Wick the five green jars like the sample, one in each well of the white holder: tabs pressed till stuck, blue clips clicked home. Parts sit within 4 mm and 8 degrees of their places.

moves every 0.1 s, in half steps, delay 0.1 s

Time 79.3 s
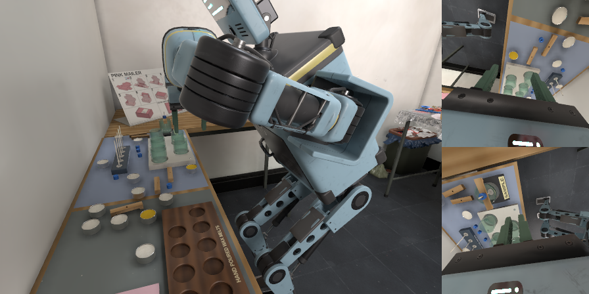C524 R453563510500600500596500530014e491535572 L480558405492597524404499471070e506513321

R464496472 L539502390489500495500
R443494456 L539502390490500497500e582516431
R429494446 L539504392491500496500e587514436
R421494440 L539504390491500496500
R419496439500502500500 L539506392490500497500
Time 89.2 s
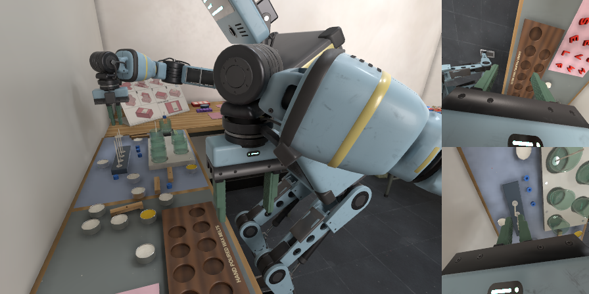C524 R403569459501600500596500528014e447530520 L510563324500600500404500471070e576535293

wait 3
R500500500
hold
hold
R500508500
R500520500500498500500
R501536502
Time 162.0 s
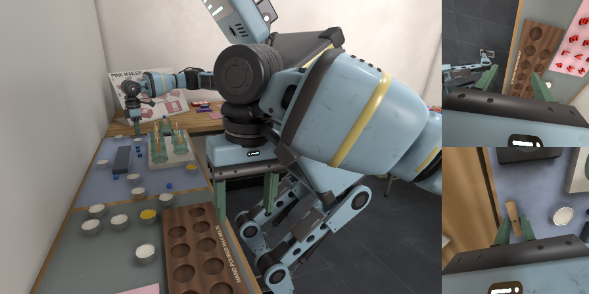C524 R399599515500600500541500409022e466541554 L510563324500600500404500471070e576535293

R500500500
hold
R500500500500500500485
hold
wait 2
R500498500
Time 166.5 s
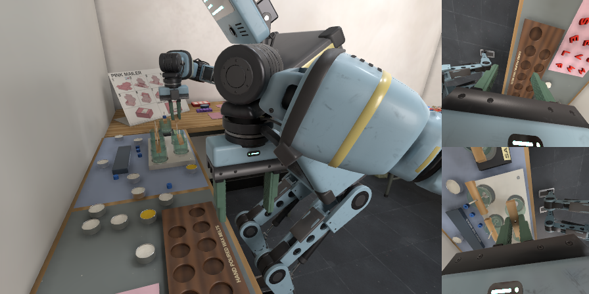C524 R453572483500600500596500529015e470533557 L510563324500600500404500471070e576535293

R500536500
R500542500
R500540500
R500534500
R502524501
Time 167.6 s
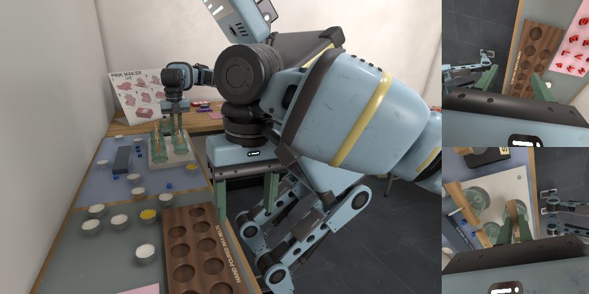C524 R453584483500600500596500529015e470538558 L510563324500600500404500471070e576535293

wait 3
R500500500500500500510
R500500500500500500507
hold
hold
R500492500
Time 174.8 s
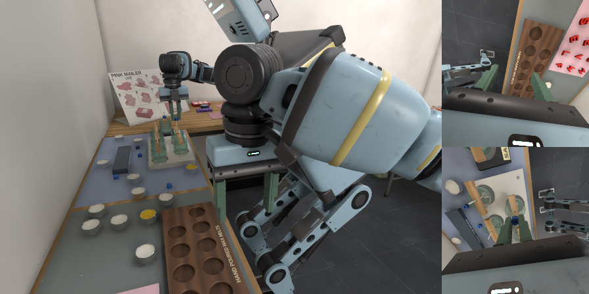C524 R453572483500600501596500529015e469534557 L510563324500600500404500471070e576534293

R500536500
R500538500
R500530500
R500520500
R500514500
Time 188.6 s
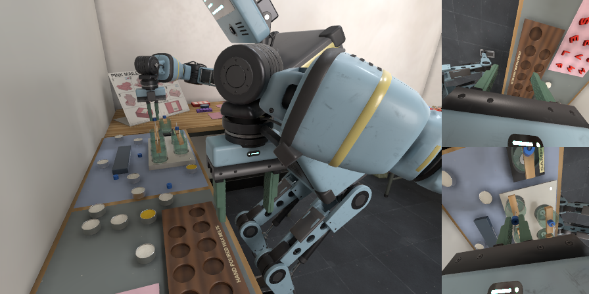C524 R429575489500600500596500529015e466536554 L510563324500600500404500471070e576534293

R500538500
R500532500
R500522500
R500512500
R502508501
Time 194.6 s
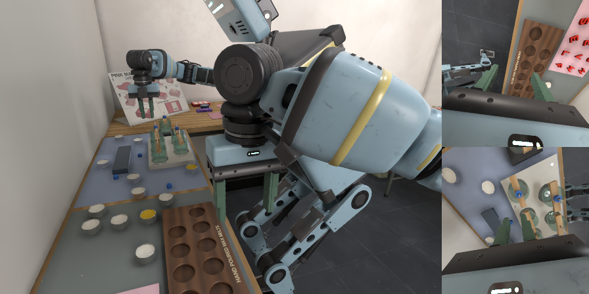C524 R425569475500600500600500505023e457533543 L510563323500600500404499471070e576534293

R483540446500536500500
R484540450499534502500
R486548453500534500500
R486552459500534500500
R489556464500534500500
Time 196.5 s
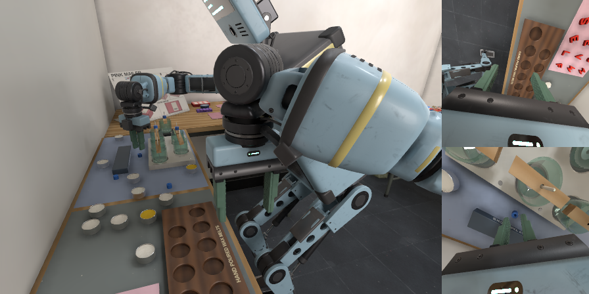C524 R420594458500600500588500453023e450544529 L510563324500600500404500471070e576535293

R500534500
R500528500
R500518500
R500508500
hold
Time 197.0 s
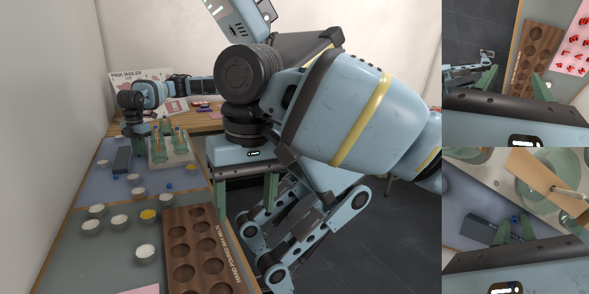C524 R420600458500600500588500453023e450546529 L510563324500600500404500471070e576535293

hold
R500500500500502500484
hold
hold
hold
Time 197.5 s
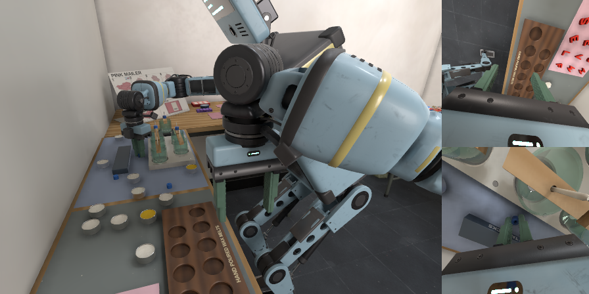C524 R419600458500600500588500452015e450546529 L510563324500600500404500471070e576535293

R500494500
R500482500499498502500
R500468500
R500458500502500501500e499474502
R502450501500494500500
R505448503500478500500
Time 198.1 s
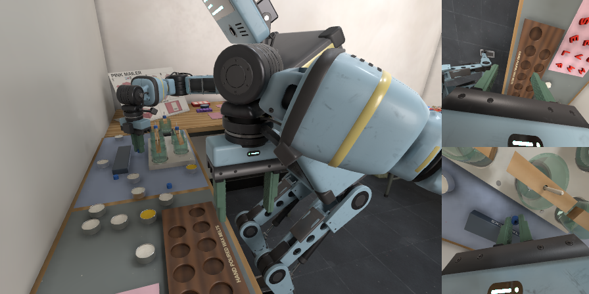C524 R419592458499600500588501453015e450542529 L510563324500600500404500471070e576534293

R511450505501468498500
R515448506500466500500
R520450509500466500500
R524454512500466500500
R527456513501466498500
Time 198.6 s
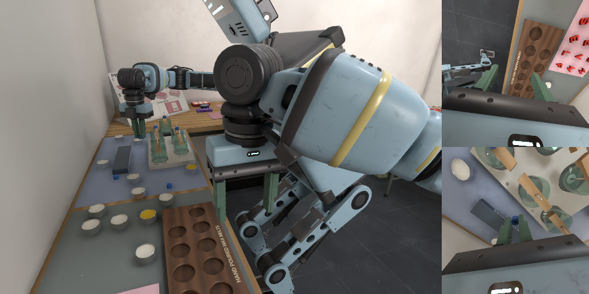C524 R424578460499600500599501484015e451536532 L510563324500600500404500471070e576535293

R529458514501466498500
R533462515500466500500
R537468516500466500500
R535478516500464500500
R531494514501464498500
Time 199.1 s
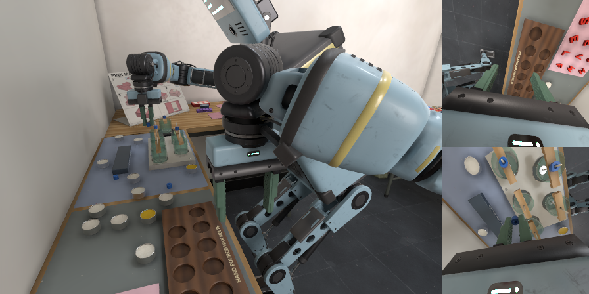C524 R433569464499600500599501513015e454533537 L510563324500600500404500471070e576535293

R522508510501474498500
R511512505e506500510
R502510501500498500500
hold
hold
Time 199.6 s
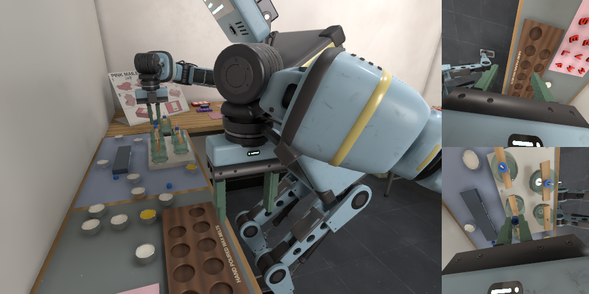C524 R436570466500600500596500528015e455534539 L510563324500600500404500471070e576534293

hold
R500500500
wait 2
R500506500
R500512500
R500520500
R500528500
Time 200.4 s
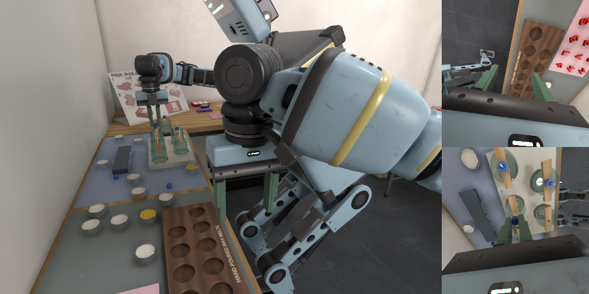C524 R436573466500600500596500528015e455535539 L510563324500600500404500471070e576534293

R500536500
R500538500
R500530500
R500520500
R500512500
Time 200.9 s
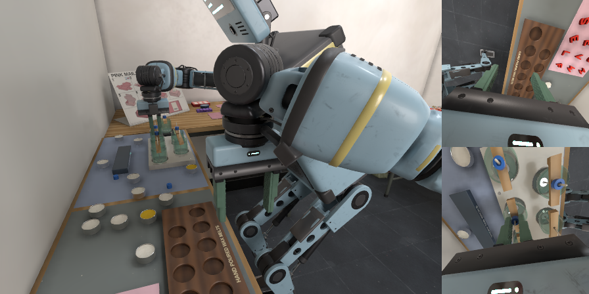C524 R436581466500600500596500528015e455539539 L510563324500600500404500471070e576534293

R500510500
hold
hold
R500500500
hold
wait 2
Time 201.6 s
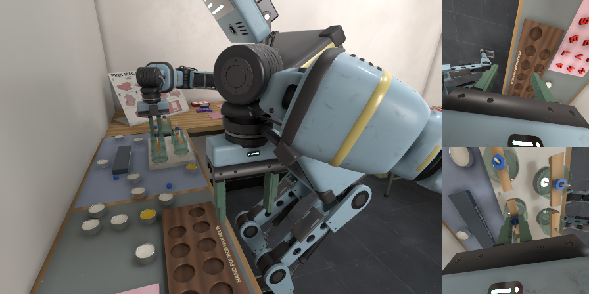C524 R436581466500600500596500528015e455539539 L510563324500600500404500471070e576534293

R500500500500500500510
R500500500500500500505
hold
R500492500499500502500
R498482499498500506500
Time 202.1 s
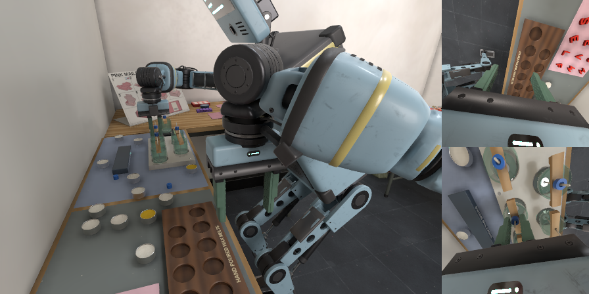C524 R436581466499600500596501528020e455539540 L510563324500600500404500471070e576534293

R500480500499500502500
R502486501501500496500
hold
hold
hold
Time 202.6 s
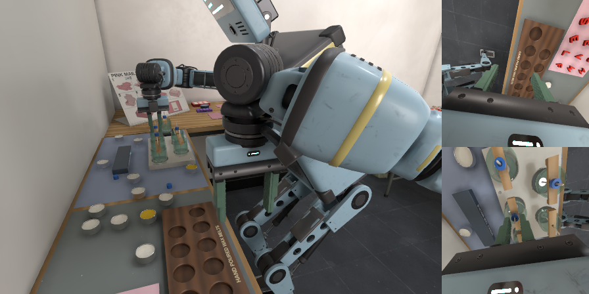C524 R436578466500600500596501528020e455537539 L510563324500600500404500471070e576534293

R500500500500500500480
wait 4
R500504500
R500506500
R500504500
R500502500
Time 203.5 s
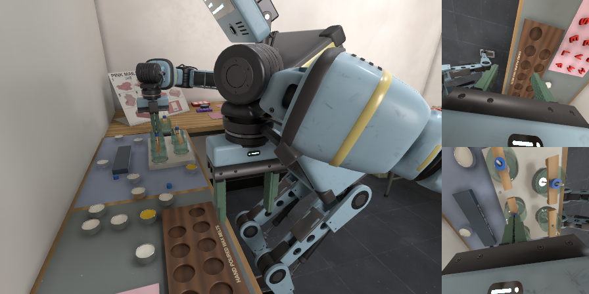C524 R436578466499600500596501528001e455538539 L510563324500600500404500471070e576534293

hold
hold
R500502500500500500519
hold
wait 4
R500476500501500498500
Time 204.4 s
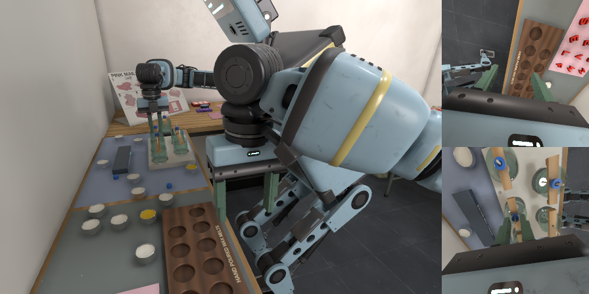C524 R436578466499600500596501528020e455538539 L510563324500600500404500471070e576534293

R497450497501500498503
R488438476
R478444451e476458450
R466470425e469456428
R458500410e468478417
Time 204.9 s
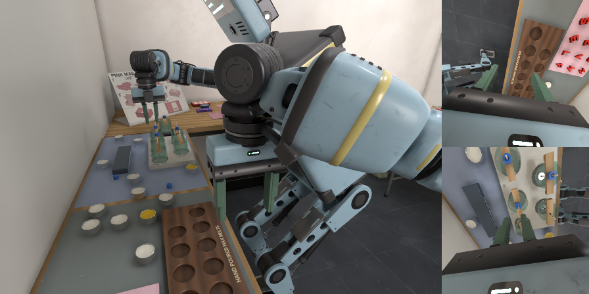C524 R433565458500600500596500528023e450529528 L510563324500600500404500471070e576534293

R454524407e468502409
R456538410e474510410
R458546410
R459550413
R462558418
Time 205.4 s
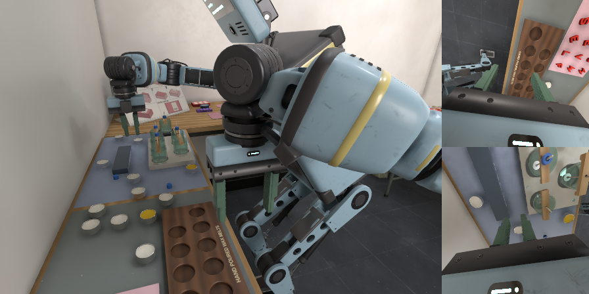C524 R421573434501600500596499528023e444531504 L510563324500600500404500471070e576534293

R463564422499498502500
R469566436
R477560453
R488548476
R496532491
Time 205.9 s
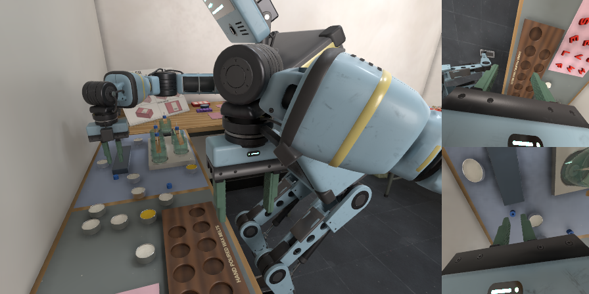C524 R413589417501600500596499529023e444539487 L510563323500600500404500471070e576534293

R498516499
hold
hold
hold
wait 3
R500510500
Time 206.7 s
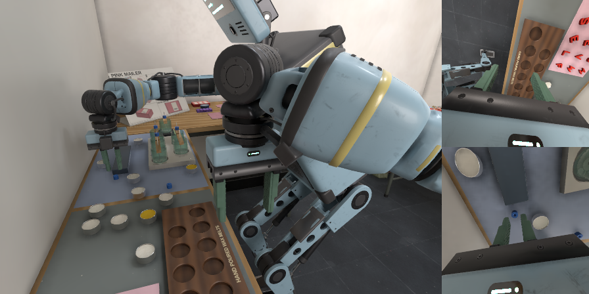C524 R413592416500600500596500529023e444540487 L510563324500600500404500471070e576534293

R500520500
R500530500
R500534500
R500530500
R500518500
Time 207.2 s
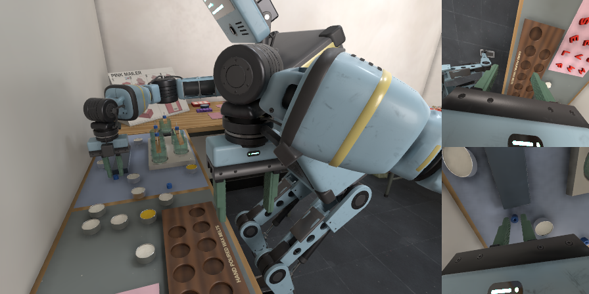C524 R413599416500600500596500529023e444543487 L510563324500600500404500471070e576534293

R500508500
hold
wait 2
R500500500500500500484
hold
hold
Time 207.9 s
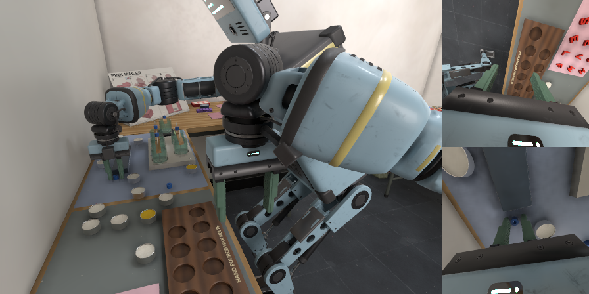C524 R413600416500600500596500529014e444544487 L510563324500600500404500471070e576534293

hold
R500486500
R500462500
R502436501
R505414505
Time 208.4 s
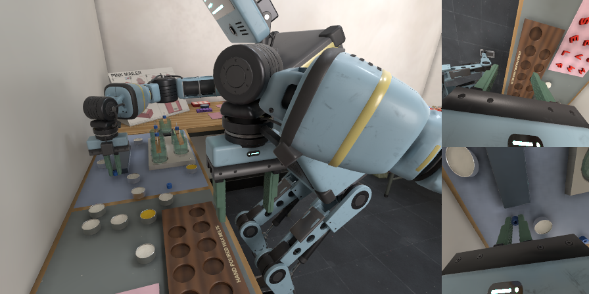C524 R413590416500600500596500529014e444540487 L510563324500600500404500471070e576534293

R518406517
R539410533
R557424550
R569438560
R574454565e507478576
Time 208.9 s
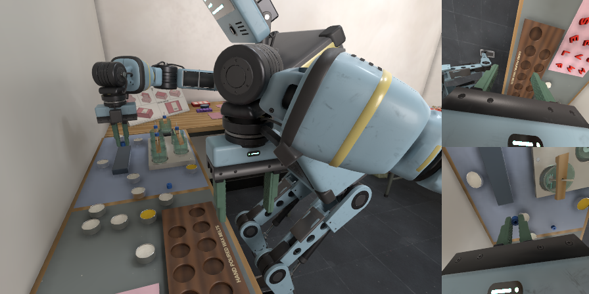C524 R425571426500600500596501529014e444530500 L510563324500600500404500471070e576534293

R579464568501502498500e512480582
R576482566
R566502557
R547520541
R523526521
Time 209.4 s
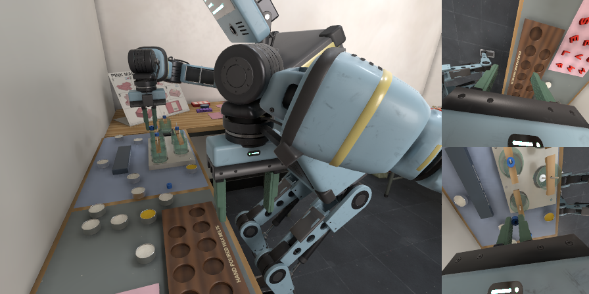C524 R443568443500600500596500528014e446529518 L510563324500600500404500471070e576534293

R507522506
R502512501
hold
hold
hold
hold
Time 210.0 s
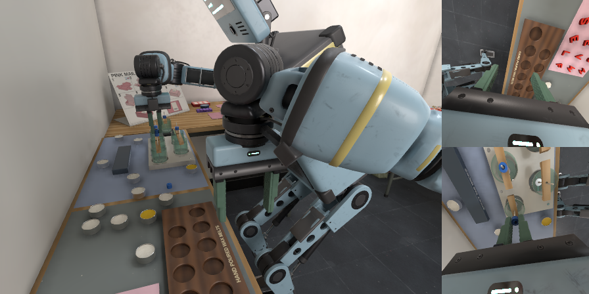C524 R443570443500600500596500528014e447530518 L510563324500600500404500471070e576534293

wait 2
R498506499
R497512497
R497520497
R498528499
R499536502
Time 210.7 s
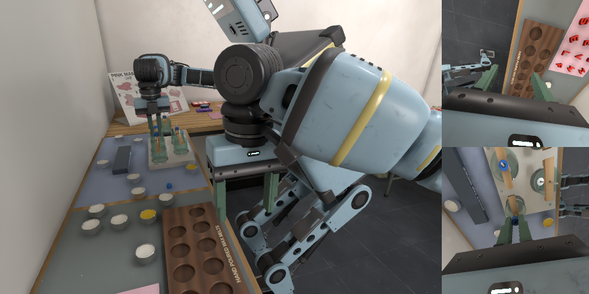C524 R443575442500600500596500528014e446532518 L510563323500600500404500471070e576534293

R501538502
R500530500
R500520500
R500514500
R500510500
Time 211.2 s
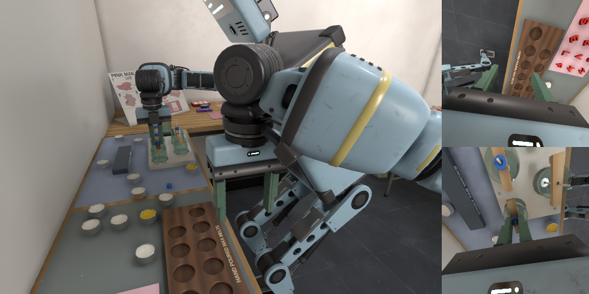C524 R443581443500600500596500528014e446536519 L510563324500600500404500471070e576534293

hold
hold
hold
R500500500
hold
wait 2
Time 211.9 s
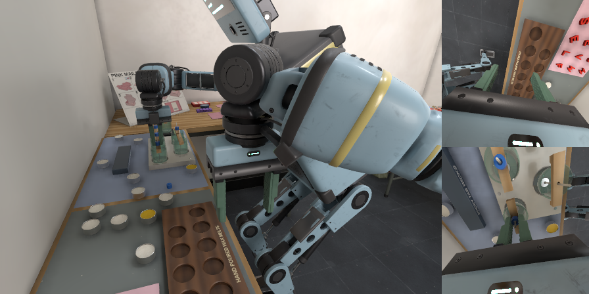C524 R443582443500600500596500528014e446536519 L510563324500600500404500471070e576534293

R500500500500500500510
R498500499500500500506
hold
R500500500
R500496500499500502500
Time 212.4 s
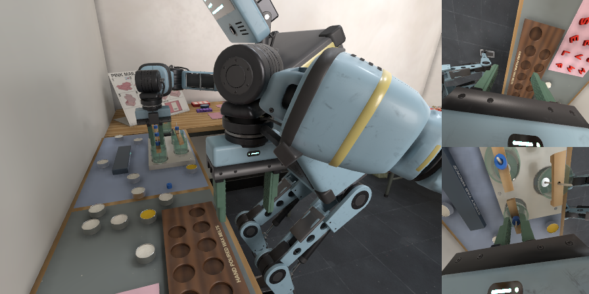C524 R443582443500600500596500528020e446536519 L510563324500600500404500471070e576534293

R500486500498500506500
R500480500498500506500
R500484500500500500500
R500492500501500496500
R500498500501500496500
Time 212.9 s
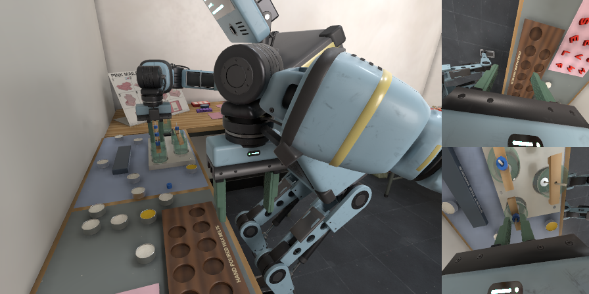C524 R443578443499600500596501528020e446535519 L510563324500600500404500471070e576534293

hold
hold
R500500500500500500480
hold
hold
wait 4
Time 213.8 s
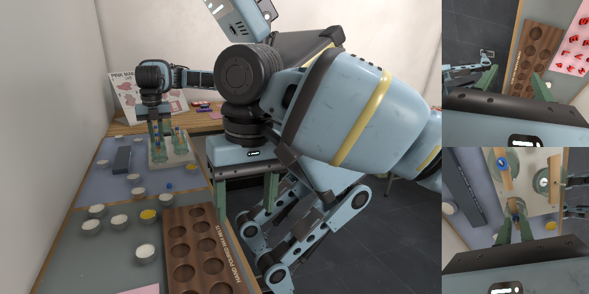C524 R443578443500600500596500528004e446535519 L510563324500600500404500471070e576534293

hold
hold
R500504500
R500506500
R500502500
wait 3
R500500500500500500519
hold
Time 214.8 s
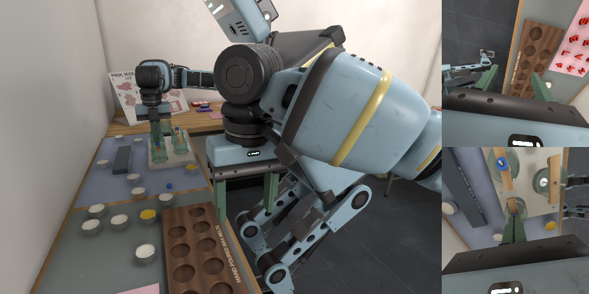C524 R443578443500600500596500528002e446535519 L510563324500600500404500471070e576534293

hold
hold
hold
hold
R500476500
R502452494500500500503
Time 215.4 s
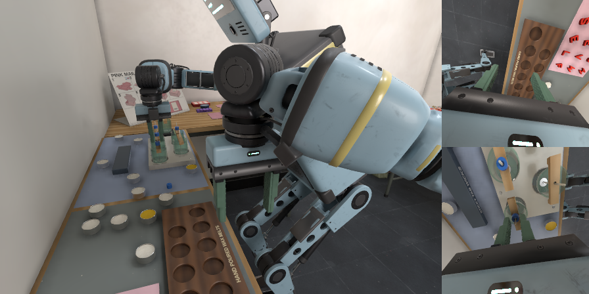C524 R443575443500600500596500528020e446534519 L510563324500600500404500471070e576534293

R512440472
R522448448
R533478424
R539514409e489496410
R539542407e492504411
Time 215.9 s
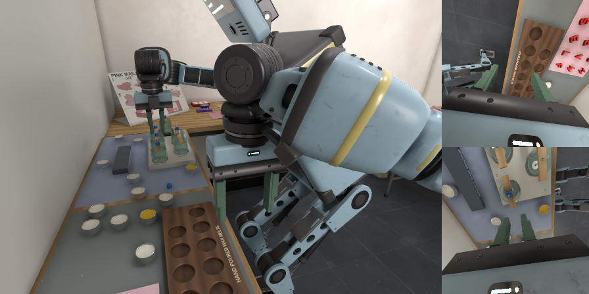C524 R449568427500600500596500528023e444528503 L510563324500600500404500471070e576534293

R538554411
R537562417
R533566422
R525566436498498499500
R519562453
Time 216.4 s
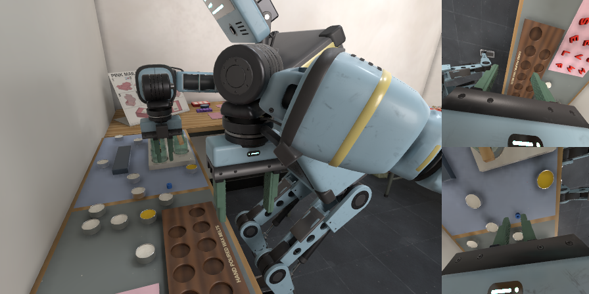C524 R458585406500600500596500529023e445535481 L510563323500600500404500471070e576534293

R511548476
R504532491
R500516500
hold
hold
